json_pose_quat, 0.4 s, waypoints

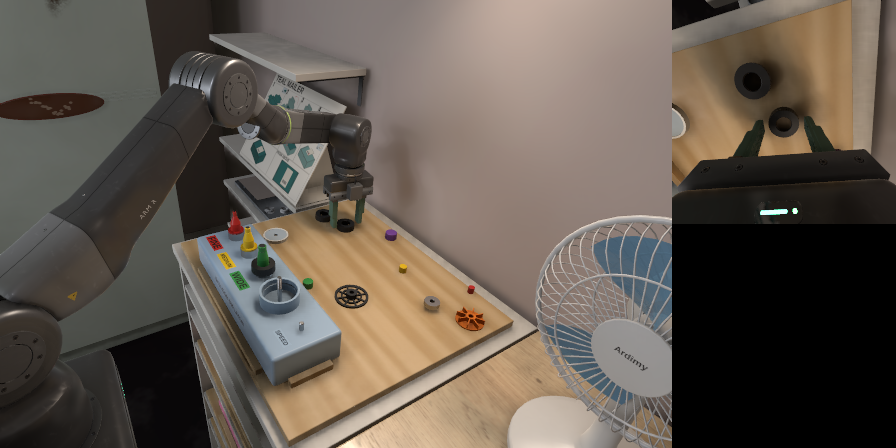R 731 261 920, 0 -1 -100, 99 -15 0, 57. Base. Camera 200 -486 1464, 48 71 -52, 85 -53 5
{"arm": {"position": [0.731, 0.261, 0.920], "rotation": [0.002, 0.760, 0.650, -0.002], "gripper": 0.057}, "base": [0.000, 0.000, 0.000]}

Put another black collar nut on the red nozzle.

{"arm": {"position": [0.731, 0.261, 0.910], "rotation": [0.002, 0.760, 0.650, -0.001]}}
